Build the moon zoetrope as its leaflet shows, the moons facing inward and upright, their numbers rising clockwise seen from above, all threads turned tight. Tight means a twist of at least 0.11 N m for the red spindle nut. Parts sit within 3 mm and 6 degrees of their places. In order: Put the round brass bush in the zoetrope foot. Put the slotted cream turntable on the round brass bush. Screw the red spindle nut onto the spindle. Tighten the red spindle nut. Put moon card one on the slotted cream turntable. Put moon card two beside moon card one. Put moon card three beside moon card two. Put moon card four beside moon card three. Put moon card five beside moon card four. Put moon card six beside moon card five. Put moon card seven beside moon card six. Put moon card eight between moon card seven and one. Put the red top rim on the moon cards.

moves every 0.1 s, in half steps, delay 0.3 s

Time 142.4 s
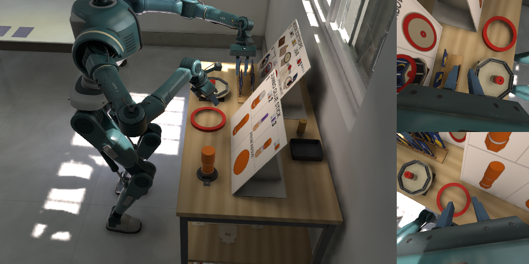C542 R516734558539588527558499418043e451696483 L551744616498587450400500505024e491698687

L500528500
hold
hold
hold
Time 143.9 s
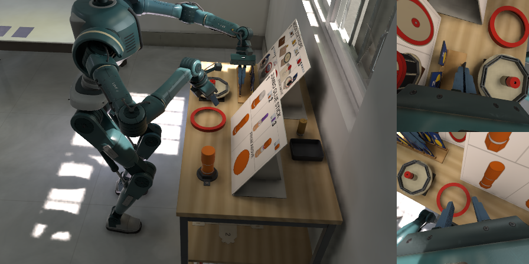C542 R516734558539588527558499418043e451696483 L551754617498586450400500505002e490702685

L453454500502502500500
L441466498
L450478497e488488536
L468490498
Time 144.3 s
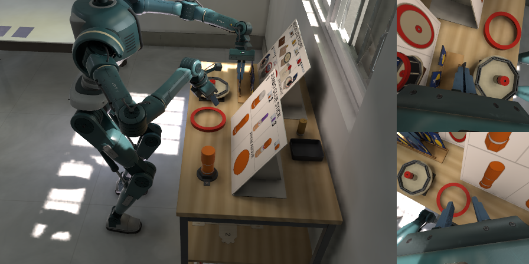C542 R516734558539588527558499418043e451696483 L548746616498586450400500505002e490700688

L486496500
hold
hold
L490500500
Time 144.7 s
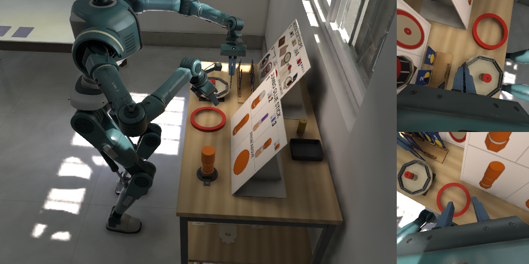C542 R516734558539588527558499418043e451696483 L539742616497587450400500505002e488698696

L480498500
L481500503
L489504502
L496508499498502500500
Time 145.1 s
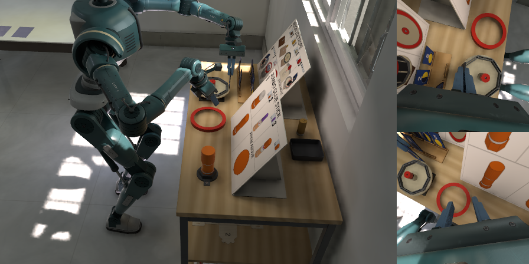C542 R516734558539588527558499418043e451696483 L537742616497587450400500506002e487698697

L500508498
L500508500
L500510500
L500512500
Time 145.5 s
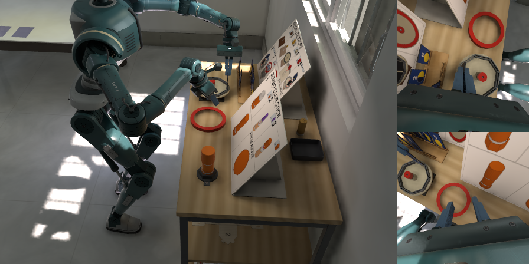C542 R516734558539588527558499418043e451696483 L535743616497586450400500506002e486699698

L500512502500496500500
L500508510500482498500
L500502520501464496500
L499500530503448494500
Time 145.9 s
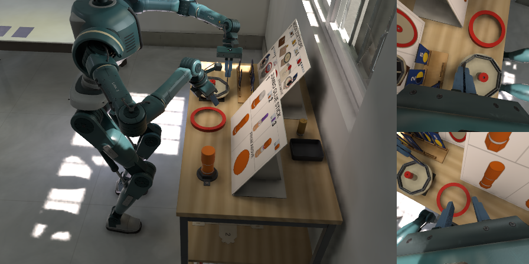C542 R516734558539588527558499418043e451696483 L535745616497586449400500505002e486700699

L494500533503440494500
L490500533501438494500
L488500532501438494500
L487500526503444496500
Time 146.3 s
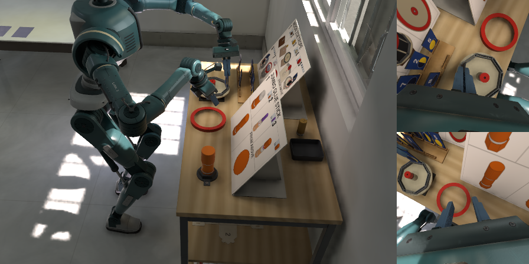C542 R516734558539588527558499418043e451696483 L535745621514587452403503477002e482699705

L488500520502454498500
L494500511500472498500
L499500504500490500500
hold
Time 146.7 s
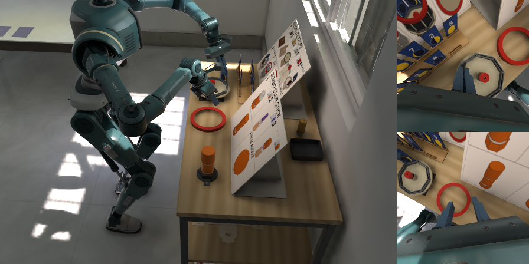C542 R516734558539588527558499418043e451696483 L532745627535586463421506439002e477699712

hold
L500500500500500498512
hold
hold
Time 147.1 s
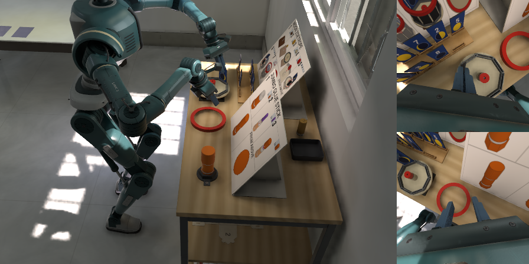C542 R516734558539588527558499418043e451696483 L532745628537586466426506433002e476699713

hold
L500496500500500500510
L500468500
L508438499500504500500
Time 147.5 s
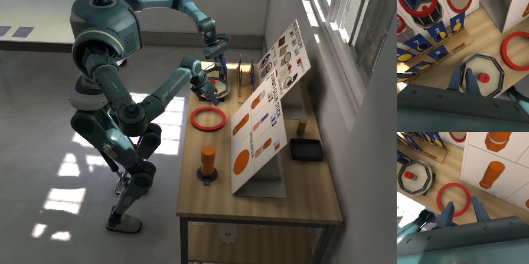C542 R516734558539588527558499418043e451696483 L532745628538586466426506433014e476699713

L538444494499524504500
L569468488499548506500
L590486487497560506500
L590496487497560506500
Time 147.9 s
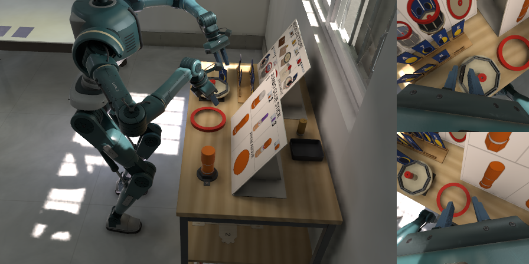C542 R516734558539588527558499418043e451696483 L533737628537586465424506436024e477696713

L579500491497554504500
L566502493497546504500
L558504494500540502500
L550516494500534502500
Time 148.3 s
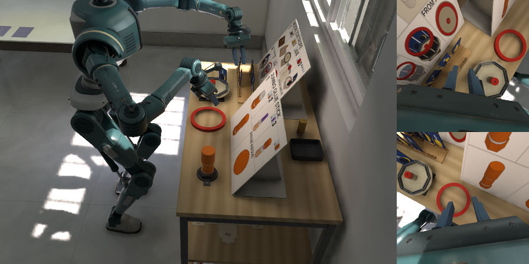C542 R516734558539588527558499418043e451696483 L552735625516587453404502472024e485694702

L541534497500528502500
L524552500500518500500
L510564500
L504566503
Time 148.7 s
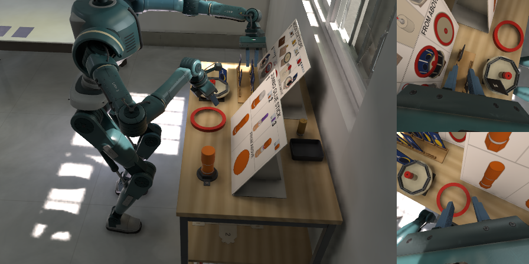C542 R516734558539588527558499418043e451696483 L563737624500586450400500499024e493692683

L502558502
L500538502
L500516500
hold
